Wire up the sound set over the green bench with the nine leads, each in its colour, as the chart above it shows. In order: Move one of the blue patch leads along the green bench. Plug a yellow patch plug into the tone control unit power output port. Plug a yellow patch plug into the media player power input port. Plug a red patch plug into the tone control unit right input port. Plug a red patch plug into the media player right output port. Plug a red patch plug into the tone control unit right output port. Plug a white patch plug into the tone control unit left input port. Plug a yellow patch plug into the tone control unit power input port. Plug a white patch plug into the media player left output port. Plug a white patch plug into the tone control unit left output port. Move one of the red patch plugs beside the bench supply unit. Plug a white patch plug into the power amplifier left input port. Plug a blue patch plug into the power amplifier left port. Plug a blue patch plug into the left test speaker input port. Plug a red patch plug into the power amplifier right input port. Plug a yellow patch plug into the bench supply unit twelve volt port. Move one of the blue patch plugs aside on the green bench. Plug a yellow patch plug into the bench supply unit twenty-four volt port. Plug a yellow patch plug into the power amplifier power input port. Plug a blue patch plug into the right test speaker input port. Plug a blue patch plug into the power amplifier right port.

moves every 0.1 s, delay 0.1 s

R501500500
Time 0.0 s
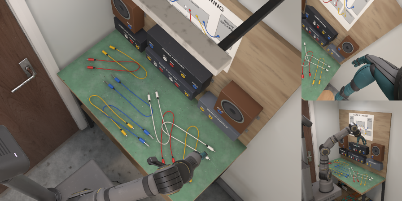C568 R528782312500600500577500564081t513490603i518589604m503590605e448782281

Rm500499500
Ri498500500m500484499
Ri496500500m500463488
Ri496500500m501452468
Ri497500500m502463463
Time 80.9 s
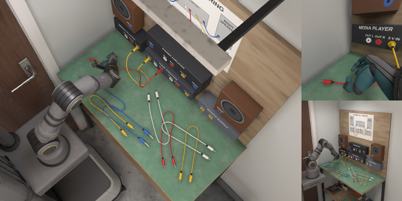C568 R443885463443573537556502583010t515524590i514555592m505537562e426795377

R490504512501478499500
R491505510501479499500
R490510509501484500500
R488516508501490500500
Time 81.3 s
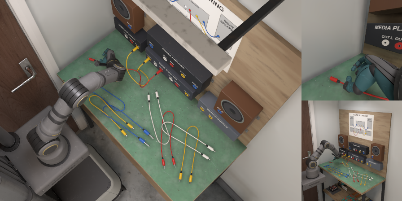C568 R439887466436573522532500595010t515524590i514555592m505537562e430801382

R489518507
R492515504
R496511502
R498506500
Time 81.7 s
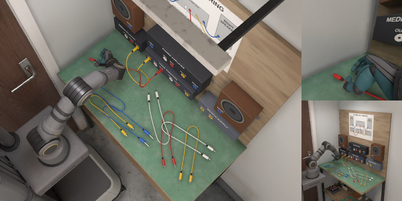C568 R436892468434573518526500596010t515524590i514555592m505537562e432806386

R499503500
hold
R500500500
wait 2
R494505501
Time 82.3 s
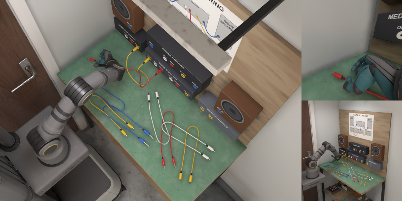C568 R435894469434573518527500596010t515524590i514555592m505537562e433807386

R488510502
R486513503
R490512502
R495511501
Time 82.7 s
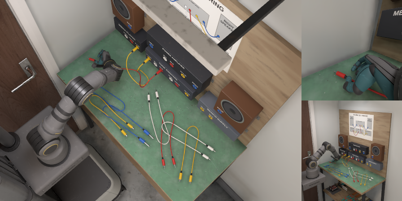C568 R432896469434573518527500596010t515524590i514555592m505537562e433808387

R497510501
hold
R499503500
hold
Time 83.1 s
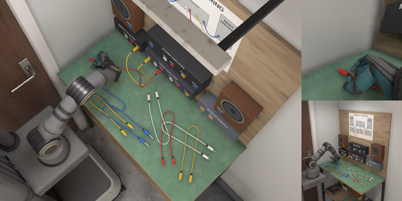C568 R431900470434573519527500596010t515524590i515555591m505537562e434809388

Rt499503500i500498500
Rt499505500i500496500
hold
R500502499i500496500
Ri500496501
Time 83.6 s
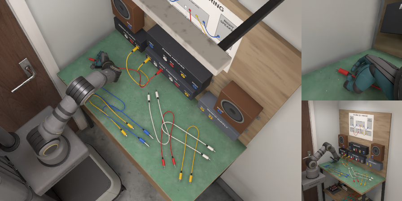C568 R430900470434573519527499596005t515527590i515553591m505537562e434809388

Ri500496501
Rt499496500i500496500
Ri500495500
hold
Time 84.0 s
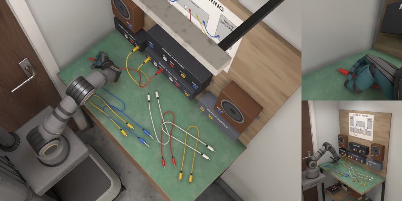C568 R430900470434573519527499596002t515528590i515549591m505537562e434809388

Ri500496501
Ri500496500
Ri501496500
Rt500499501i500499500
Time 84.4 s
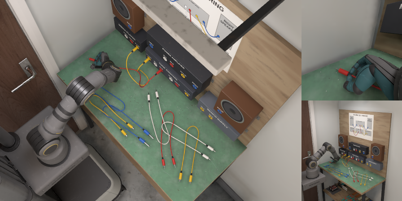C568 R430900470434573519527499596003t515525590i516545592m505537562e434809388

Rt500506498i501495496m500500499
Rt501513495i502489492m500500497
Rt501517492i503486489
Rt501517491i503485489m500500497
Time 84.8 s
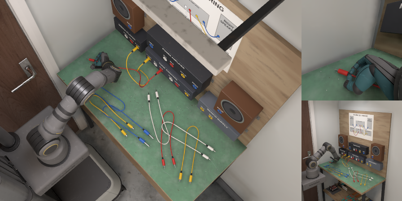C568 R430900470434573518527500596000t516527589i516542590m505537561e434810388

R501497500t501517491m500500497
R503492499t501517491i503485489
R504485499t501516492i503485489m500500497
R506480498t501512495i503489493
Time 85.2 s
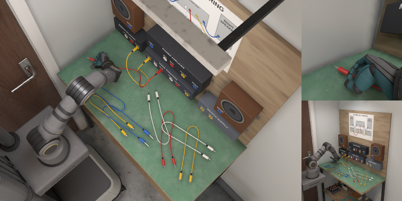C568 R431899470434573518527500596000t515529590i516542591m506537557e433809388

R507478497t501509497i502491495m500500497
R507479497t500509496
R505485498i502491494m500500498
R502492499m500501498
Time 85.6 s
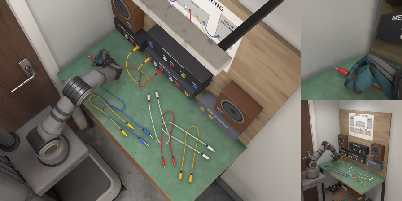C568 R433892469434573518527500596000t515529591i516542592m506537554e431805386

hold
hold
R504496499501503501500
R508493499503507501500
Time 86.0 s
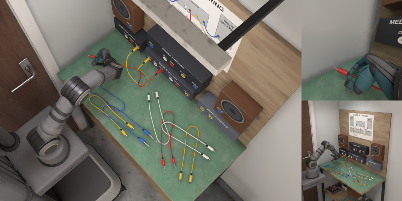C568 R433890469434573518527500596000t515529590i516542592m506538553e430804386

R514489498505511501500
R517487498506514501500
R520485497507518500500
R520484498508520500500
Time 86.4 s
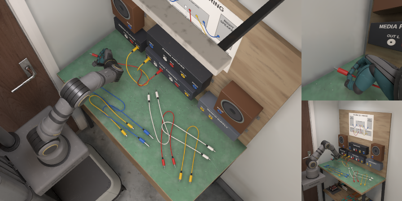C568 R437887469436571529537496593000t515529591i516542592m506538553e431802382

R516486497508521499500
R513489498507522499500
R510491498506522498500
R509492498505523498500
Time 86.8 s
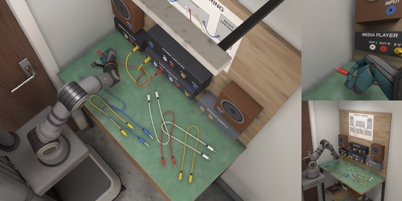C568 R443882469447568551559487580000t515529590i516542592m506538553e429798377

R508492498505523497500
R508492498505523497500
R508493498505523496500t501511494i502489492
R508493498504523496500t502513493i503488491
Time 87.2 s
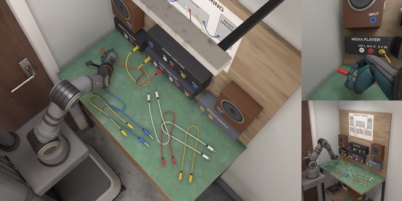C568 R447879469465565567578481560000t514529591i516542592m506538553e423794378

R508493498503523496500t502515492i503486490
R508493498502523497500t502517491i503485488
R508493498500523498500t503518489i504484486
R508494497498524499500t503519489i504483486
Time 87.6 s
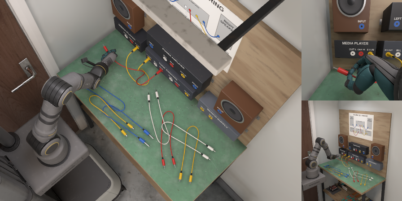C568 R450877469488564576590475536000t514529591i516542592m506538552e416792380

R507494497496524500500t503519488
R506494498496523500500
R506495498496523501500
R506495498496523501500
